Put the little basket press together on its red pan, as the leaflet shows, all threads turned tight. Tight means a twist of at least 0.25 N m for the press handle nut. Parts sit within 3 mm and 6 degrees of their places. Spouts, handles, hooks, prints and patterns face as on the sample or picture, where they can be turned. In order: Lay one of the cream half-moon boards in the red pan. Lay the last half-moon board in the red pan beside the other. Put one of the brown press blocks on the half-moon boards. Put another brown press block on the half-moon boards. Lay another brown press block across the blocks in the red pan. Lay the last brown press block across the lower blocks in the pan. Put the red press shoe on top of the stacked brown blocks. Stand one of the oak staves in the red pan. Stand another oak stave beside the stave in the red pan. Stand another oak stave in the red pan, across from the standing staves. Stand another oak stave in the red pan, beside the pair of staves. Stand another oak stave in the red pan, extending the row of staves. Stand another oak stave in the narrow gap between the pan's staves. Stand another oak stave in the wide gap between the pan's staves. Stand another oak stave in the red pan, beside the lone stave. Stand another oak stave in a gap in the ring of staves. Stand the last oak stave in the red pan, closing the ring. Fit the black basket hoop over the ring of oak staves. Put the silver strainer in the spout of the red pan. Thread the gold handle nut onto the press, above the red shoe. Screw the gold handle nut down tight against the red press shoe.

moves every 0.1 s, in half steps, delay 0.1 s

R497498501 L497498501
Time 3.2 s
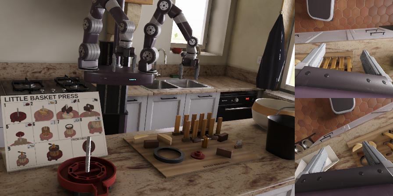C515 R475572645500600500596500527094e433480688 L572585712500600500597500526094e524479725

R497494501 L497492501
R497480501e500482500 L497480501e500482500
R497462501e500464500 L497462501e500464500
R497450501e499454502 L497450501e500454500
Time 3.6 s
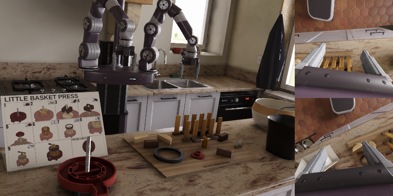C515 R475569645500600500596500527094e432479689 L572582712500600500597500526094e524478725

R497446501e498454503 L497446501e494454501
R497450501e499456502 L497450501e496456502
R497460501e501458498 L497458501e503458499
R497472501e505460496 L497472501e511462498
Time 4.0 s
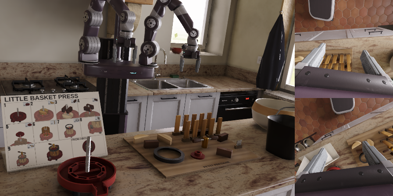C515 R475559645500600500596500527094e432470689 L572572712500600500597500526094e523469725

hold
hold
L497498501
hold
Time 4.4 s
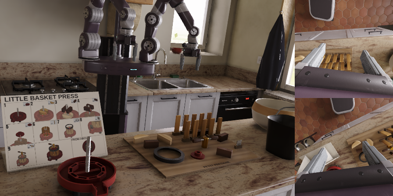C515 R475556645500600500596500527094e433464688 L572570712500600500597500526094e525464725

hold
E496500
E480500
E453500
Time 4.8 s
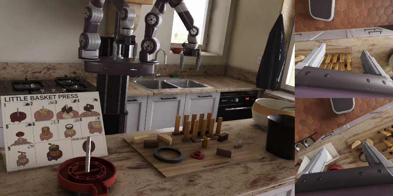C515 R475556645500600500596500527094e433465688 L572570712500600500597500526094e524464725

E420500
E389499
E363499
E346499
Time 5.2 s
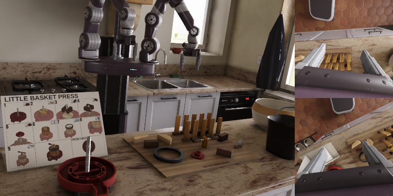C515 R475556645500600500596500527094e433465688 L572570712500600500597500526094e524464725

E337499
E339499
E351499
L498498501 E371500
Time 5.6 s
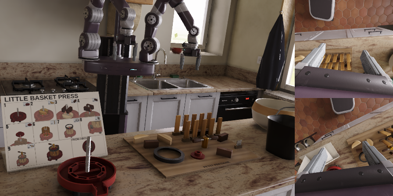C515 R475556645500600500596500527094e433465688 L572570712500600500597500526094e524464725

E399500
E433500
hold
hold
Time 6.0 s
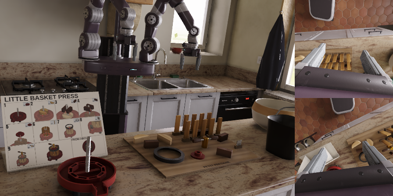C515 R475556645500600500596500527094e433465688 L572570712500600500597500526094e524464725

hold
hold
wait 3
B500499502
B499497506
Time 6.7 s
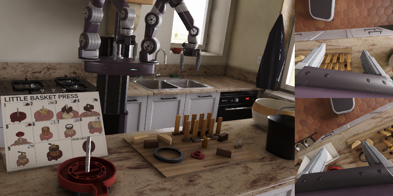C515 R475556645500600500596500527094e433465688 L572570712500600500597500526094e524464725

B498494512
B497491518
B497488525
B496485531
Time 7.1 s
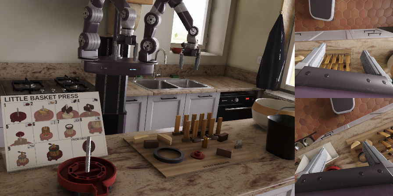C515 R476556645500600500595500530094e432465688 L571570716500600500596500529094e522464727

B496482538
B495479543
B494477548
B493475553
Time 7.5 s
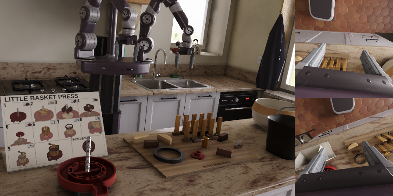C515 R477556647500600500592500540094e429465685 L564570727500600500592500539094e515464733

B493472559
B493469564
B493467568
B492465572
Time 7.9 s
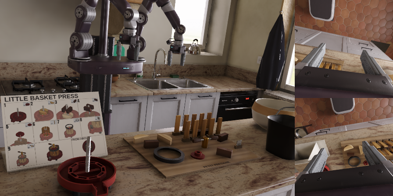C515 R479556651500600499584500554094e425465680 L552570745500600500585500553094e502464742

B492463576
B492461580
B492461582
B491459584
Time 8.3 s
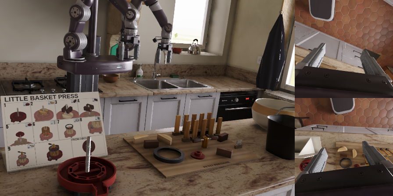C515 R480556656500600500570500571094e422465672 L531570763500600500571500570094e483464750

B491458586
B491458588
B491457589
B491457589
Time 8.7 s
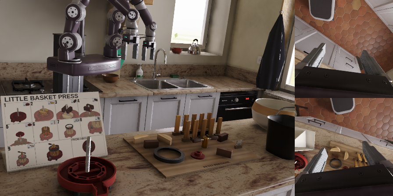C515 R481556662500600500551500586094e420465663 L504570778500600500552500586094e461464754

R500500498 B491456590
B491457590
B491457589
B491458587
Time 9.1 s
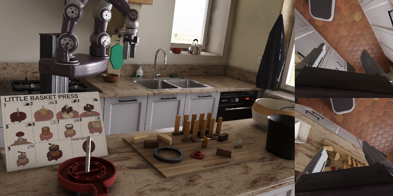C515 R479556668500600500527500596094e420465654 L472570786500600500528500596094e437464751

B491458586
B491459584
B491461581
B492462579
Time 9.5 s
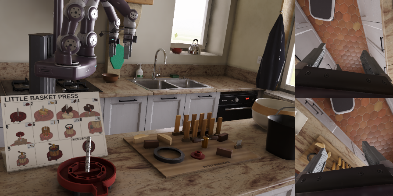C515 R477556673500600500502500600094e423465645 L440570786500600500503500600094e415464744

B492464575
B492465572
B492468567
B493470563
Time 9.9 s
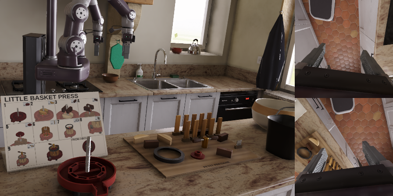C515 R474556677500600500480500598094e427465638 L413570779500600500481500598094e397464732

B494472557
B494474552
B494477548
B495480543
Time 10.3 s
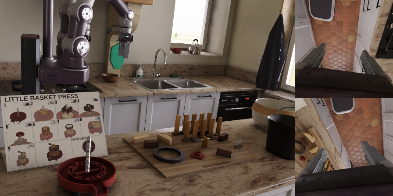C515 R471556679501600500464500593094e432465633 L394570770500600500465500594094e386464721

B496483536
B496486530
B497489524
B497491518
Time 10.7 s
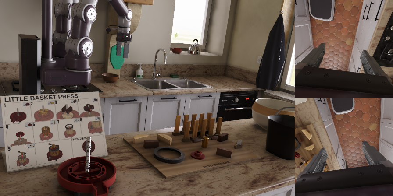C515 R469556681500600500454500589094e435465631 L383570762500600500455500589094e380464713

B498494511
hold
hold
hold
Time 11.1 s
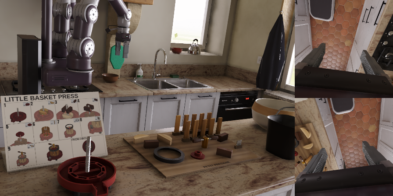C515 R468556681500600500451500587094e436465630 L379570759500600500452500587094e378464710

R508514487500498500460
R519532468498498501460
R530552450498496504460
R539566439498494504490
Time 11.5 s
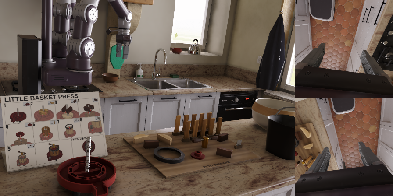C515 R469559679500600500450500587061e437465630 L379570760500600500452500588094e378464710

R544572432497494502500
R545574429497494502500
R544574432497494502500
R543576433497494502500
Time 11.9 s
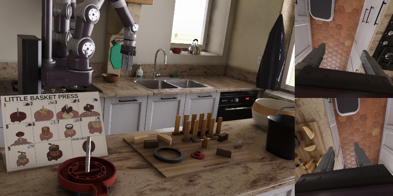C515 R478574666497600498447500585051e445468632 L379570760500600500452500588094e378464710

R544576432497494502500
R543574431496494501500
R543574431496494501500
R544574432497494502500
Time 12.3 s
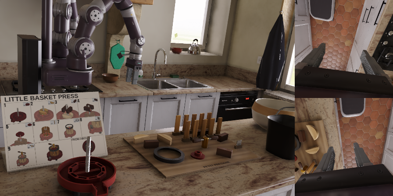C515 R487590652494600496443500582051e458475633 L379570760500600500452500588094e378464710

R546576431498494501500
R544574432498494501500
R543574433497492502500
R544574432496492501500
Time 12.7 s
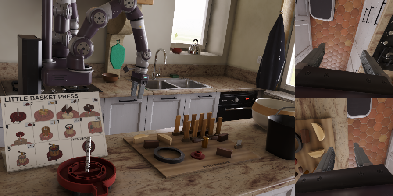C515 R496606639492599494440500580051e473485631 L379570760500600500452500588094e378464710

R544576432496494501500
R544574432497494502500
R543574433497494502500
R541570437497494502500
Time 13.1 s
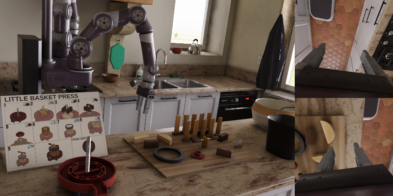C515 R505621625489599491436499577051e487499624 L379570760500600500452500588094e378464710

R528560454497496500500
R513544473
R502524489
hold
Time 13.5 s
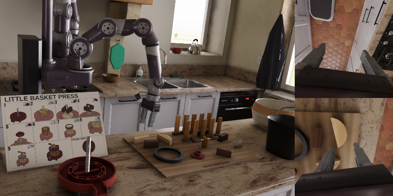C515 R511634615488599490434499575051e494512619 L379570759500600500452500588094e378464710

hold
hold
hold
hold
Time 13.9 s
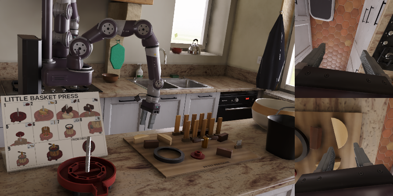C515 R511635615488599490434500575051e494513618 L379570760500600500452500588094e378464710

hold
R499498498
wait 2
R495516494500498500500
R492536489
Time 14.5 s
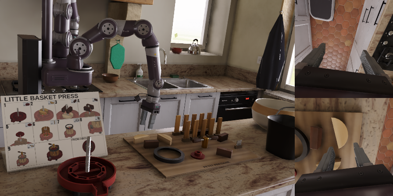C515 R512635615489599490434500575051e494513618 L379570760500600500452500588094e378464710

R490548487
R492548489
R492540493
R494530495
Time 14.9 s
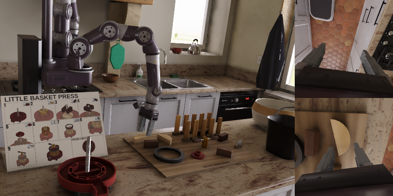C515 R510645613488599489433500574051e497520617 L379570760500600500452500588094e378464710

hold
R497504500
R497498500
hold
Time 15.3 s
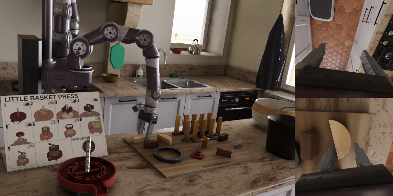C515 R510648612488599489433500574051e498524617 L379570760500600500452500588094e378464710

hold
R499498498500500500460
R499498498500500500460
R497500500500500500460
R497500500500500500490
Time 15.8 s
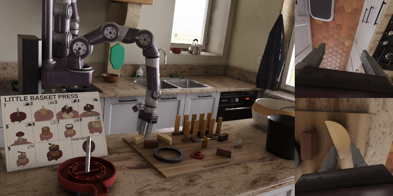C515 R510648612488599489433500574037e498524617 L379570760500600500452500588094e378464710

R497496500500500500490
R497478500500500500490
R499454496
R497430480
R492420456501502502500
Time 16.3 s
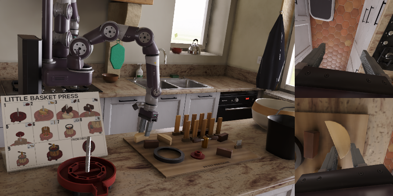C515 R510644612489599489433500574036e497520617 L379570760500600500452500588094e378464710

R488436427501504502500
R486460404500504500500
R483484390498504501500
R481494387498506501500
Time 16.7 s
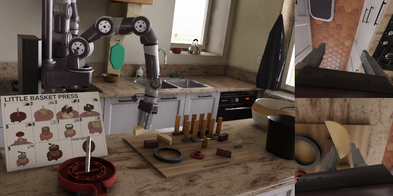C515 R508631599488599491434499576036e492508606 L379570760500600500452500588094e378464710

R477500388498506501500
R469500391497506500500
R461500394497506500500
R455498396
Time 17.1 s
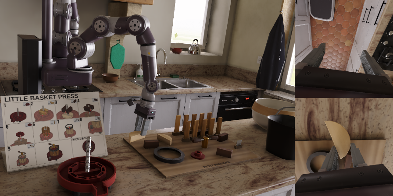C515 R503631576488599491438499578036e489508588 L379570759500600500452500588094e378464710

R449498398500504500500
R443500400498506501500
R438500404498506501500
R434500407497506500500
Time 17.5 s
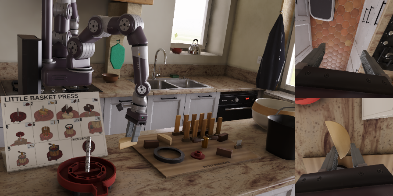C515 R493631555487599492441499580036e481508572 L379570759500600500452500588094e378464710

R429498411497506500500
R426498413498506501500
R424498414498506501500
R422500416498506501500
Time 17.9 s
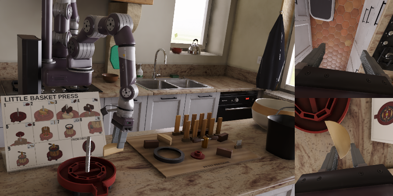C515 R479631536487599492444500583036e470509559 L379570759500600500452500588094e378464710

R425500416498506501500
R429502421498506501500
R448510444
R469518468
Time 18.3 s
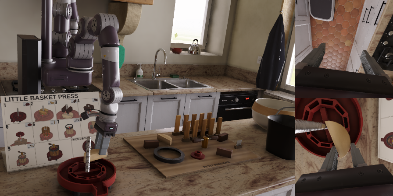C515 R463632519487599493447499585036e458511548 L379569759500600500452500588094e378464710

R488514487
hold
hold
hold
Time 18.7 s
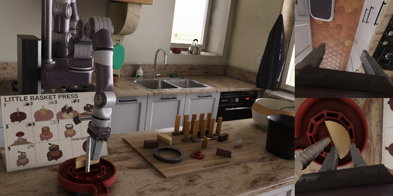C515 R459635515486599492448500585036e455514545 L379569759500600500452500588094e378464710

hold
hold
R500498503
hold
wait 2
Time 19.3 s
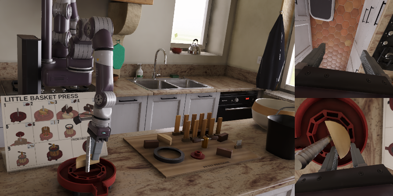C515 R459635515486599492448500585036e455514545 L379569759500600500452500588094e378464710

R498500497500504500500
R495502494498506501500
R494506492498506501500
R495506494498504501500
R498508497
